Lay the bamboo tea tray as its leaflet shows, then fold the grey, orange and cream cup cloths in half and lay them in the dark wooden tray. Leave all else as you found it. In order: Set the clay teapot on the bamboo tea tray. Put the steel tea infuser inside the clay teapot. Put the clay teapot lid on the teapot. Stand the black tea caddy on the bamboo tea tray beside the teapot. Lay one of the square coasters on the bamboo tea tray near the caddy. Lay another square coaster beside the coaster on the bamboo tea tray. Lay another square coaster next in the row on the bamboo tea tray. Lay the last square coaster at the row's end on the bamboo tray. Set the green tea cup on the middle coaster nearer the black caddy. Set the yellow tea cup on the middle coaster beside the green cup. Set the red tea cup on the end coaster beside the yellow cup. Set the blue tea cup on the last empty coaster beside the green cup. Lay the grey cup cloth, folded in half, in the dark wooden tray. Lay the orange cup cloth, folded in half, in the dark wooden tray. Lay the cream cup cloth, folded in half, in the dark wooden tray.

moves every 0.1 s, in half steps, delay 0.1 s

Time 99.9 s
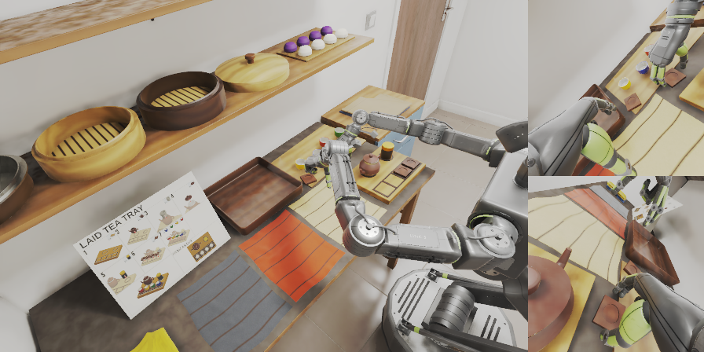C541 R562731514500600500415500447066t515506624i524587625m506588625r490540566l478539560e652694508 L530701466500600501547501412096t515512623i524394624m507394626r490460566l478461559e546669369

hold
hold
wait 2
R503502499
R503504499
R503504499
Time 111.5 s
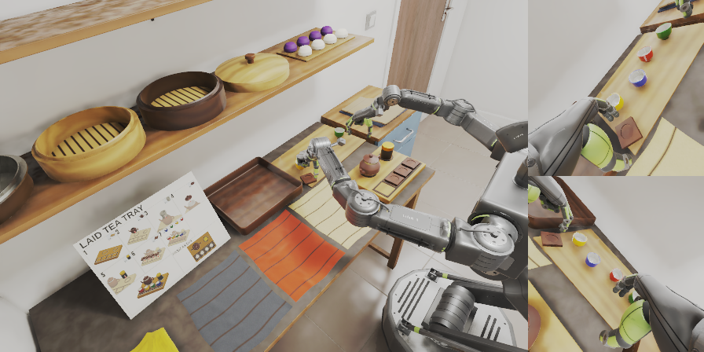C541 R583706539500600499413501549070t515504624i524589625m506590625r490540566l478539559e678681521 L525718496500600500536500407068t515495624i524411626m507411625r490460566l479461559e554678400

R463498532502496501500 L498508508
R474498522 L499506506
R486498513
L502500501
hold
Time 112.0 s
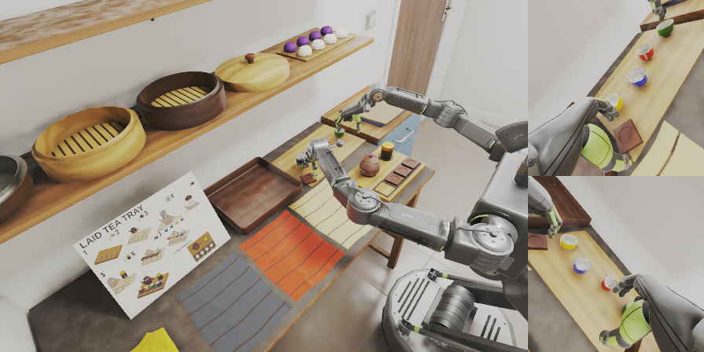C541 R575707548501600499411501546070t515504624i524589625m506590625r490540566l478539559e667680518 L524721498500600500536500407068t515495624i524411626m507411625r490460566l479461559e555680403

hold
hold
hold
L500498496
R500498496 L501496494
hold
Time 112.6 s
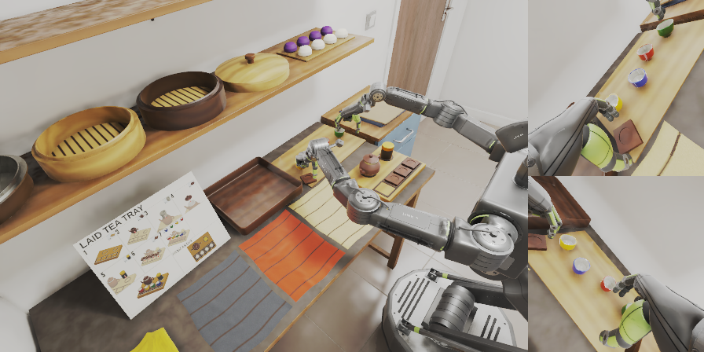C541 R575707548500600500411500546070t515504624i524589625m506590625r490540566l478539559e667680517 L524721498500600500536500407068t515495624i524411626m507411625r490460566l479461559e555680403

hold
hold
L498506499t500499500i500498500
L495516502t500494500i500501500m500503500r500500499
L495526502t500499500m500501500r499500500
L496528502t500494500m500503500r500500499e507508508
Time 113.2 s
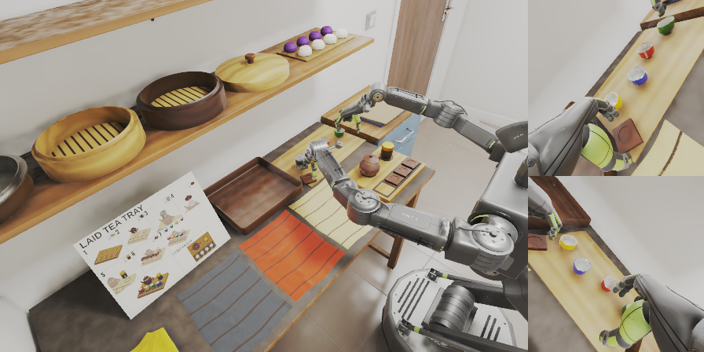C541 R575707547500600500411500546070t515504624i524589625m506590625r490540566l478539559e667680517 L523723499500600500536500407065t515492624i524411626m507413625r490460566l479461559e555681403

L498526499t500502500m500499500r500500501
L501520498
L502512497
L501500498t500502500
hold
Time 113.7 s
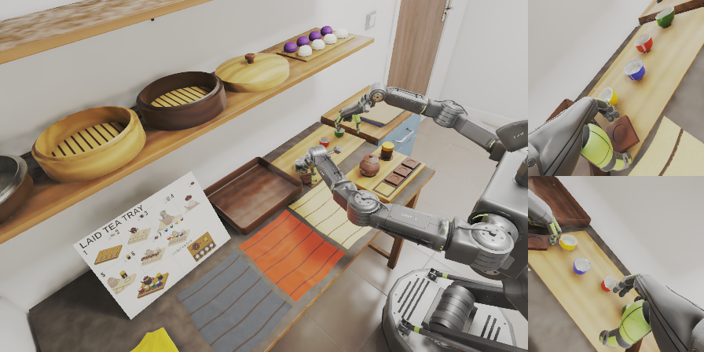C541 R575707547500600500411500546070t515504624i524589625m506590625r490540566l478539559e667679518 L523729499500600500536500407066t515494624i523412626m507412625r490460566l479461559e556683404

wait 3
L502498497
L502502497
L501504498
L501504498
L501502498
L502504497
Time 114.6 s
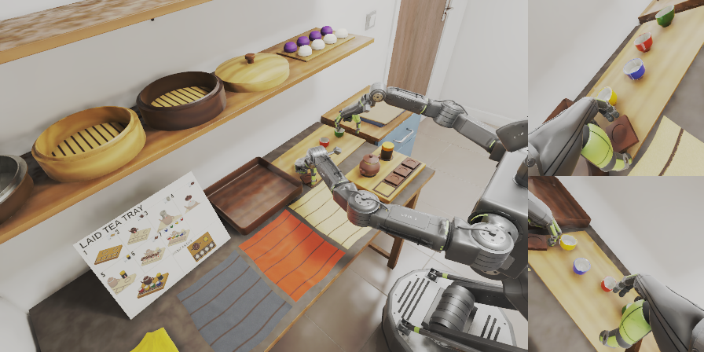C541 R575707547500600500411500546070t515504624i524589625m506590625r490540566l478539559e667679518 L523730499500600500536500407067t515494624i523412626m507412625r490460566l479461559e556684404

L502504497
L501504498
L501502498
L502504497
L501498498
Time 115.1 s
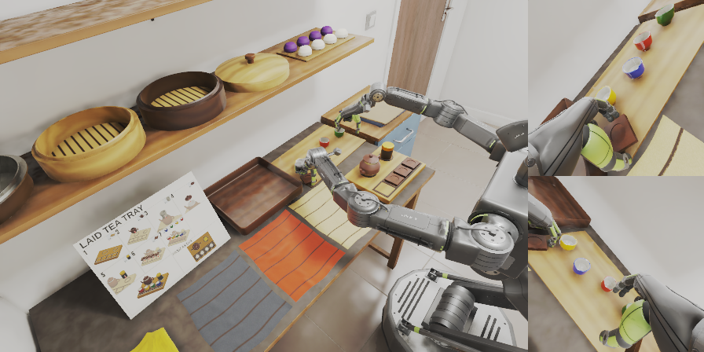C541 R575707547500600500411500546070t515504624i524589625m506590625r490540566l478539559e667679518 L523731499500600500536500407066t515494624i523412626m506413625r490460566l479461559e556684404

hold
hold
L502498497
Lm499499500
hold
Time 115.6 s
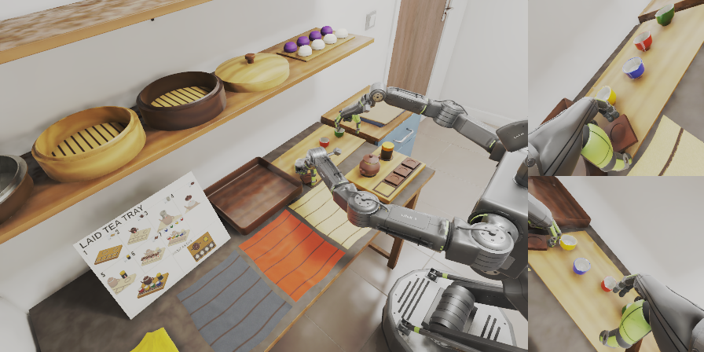C541 R575707547500600500411500546070t515504624i524589625m506590625r490540566l478539559e667679518 L523731499500600500536500407067t515494624i523412626m506412625r490460566l479461559e556684404

Lt500496500i500503500m500505500
hold
Lt500496500i500503500
Lt500496500i500503500m500505500
Lt500496500i500503500m500505500
Lt500496500i500504500m500505500
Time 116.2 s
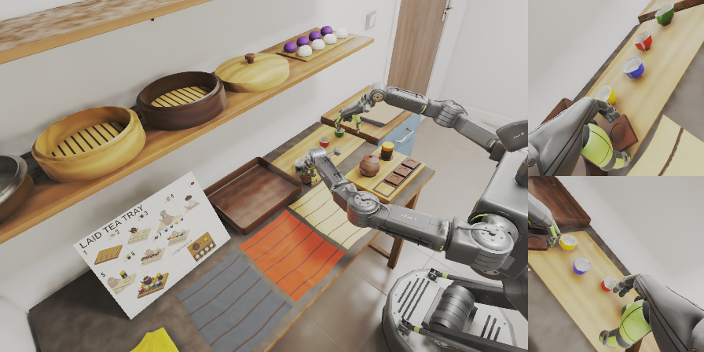C541 R575707547500600500411500546070t515504624i524589625m506590625r490540566l478539559e667679518 L523731499500600500536500407058t515489625i523416626m506417625r490460566l479461559e556684404

Lt500501500i500504500m500501500
Li500504500
Lt500499500i500500499
Lt501492499i500502499m500504499r500500499l500500499
Lt501485499i500505500m500507499r500500497l500500497
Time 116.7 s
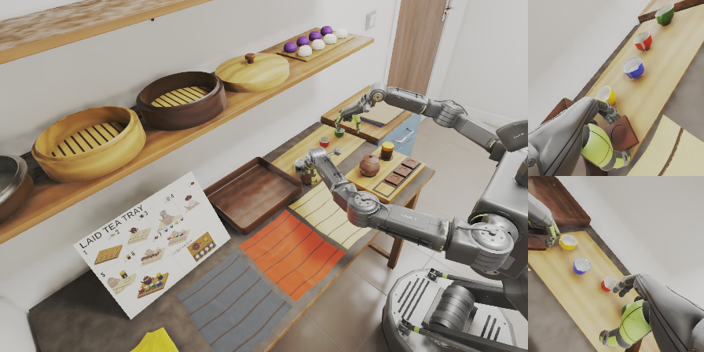C541 R575707547500600500411500546070t515504624i524589625m506590625r490540566l478539559e667679518 L523731499500600500536500407055t515489625i524420626m506419625r490460566l479461559e556684404

Lt501482497i499508499m500509498l501500497
Lt501483498r500500497
Lt501482498i499510499m500510498r500500497l501499497
hold
Lr500500497
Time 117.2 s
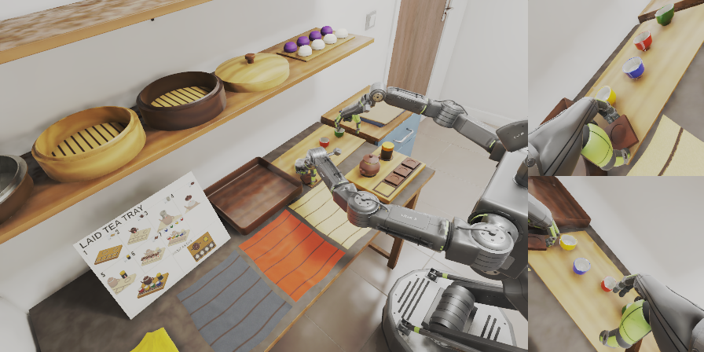C541 R575707547500600500411500546070t515504624i524589625m506590625r490540566l478539559e667679518 L523731499500600500536500407051t515486624i523420625m506420625r490460562l479461556e556684404

Lr500500497l500500498
L502492497
L502480497r500499497l500499498
L500464496
L502450497
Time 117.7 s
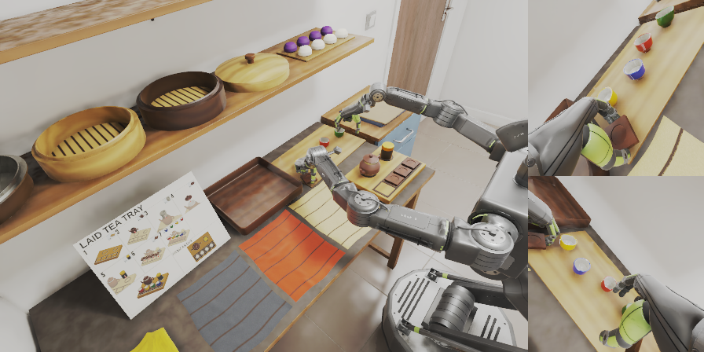C541 R575707547500600500411500546070t515504624i524589625m506590625r490540566l478539559e667679518 L523729499500600500536500407051t515487625i523421625m507421625r490459558l479459552e556684404

L509440492500498500500r500499499l500499499
L526434483500496500500
L544442472500494500500
L562464464500490500500t500482497r499499499e480468450
L575484457500488500500e480476450
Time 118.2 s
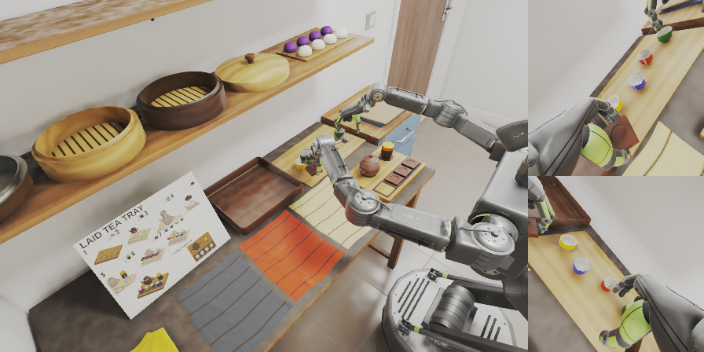C541 R575707547500600500411500546070t515504624i524589625m506590625r490540566l478539559e667679518 L530714495500600500540500408051t515487625i523421625m507421625r490458557l478458551e553676399

L580492456498488499500e485484457
L579492458498488499500e490486465
L579494458498488499500e493486471
L579492458500488500500e495486476
L577492457500488500500e498482483
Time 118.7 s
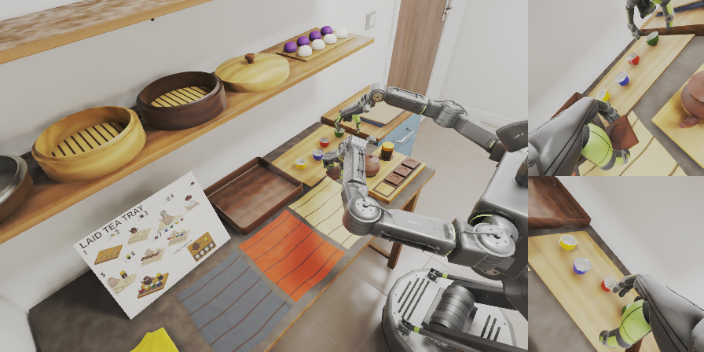C541 R575707547500600500411500546070t515504624i524589625m506590625r490540566l478539559e667679518 L551712483500600500550500414051t514487624i523421625m507421625r490458556l478458551e549670386

L577492457498488499500
L577494457498488499500
L579492458498488499500
L581494459499486497500
L580496465501488498500
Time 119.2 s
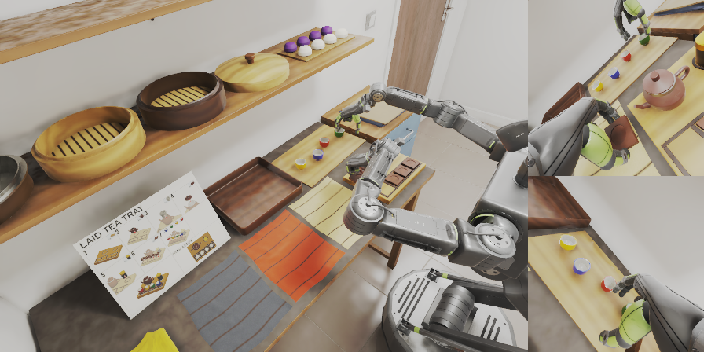C541 R575707547500600500411500546070t515504624i524589625m506590625r490540566l478539559e667679517 L572711471500600500560500420051t514487624i523421625m507421625r490458556l478458551e549666384

L582500473500488500500e516480537
L581510491498490499500t502482497i500508499r500499500e522482554
L577522514e525496565
L563532527e527508566
L544538525
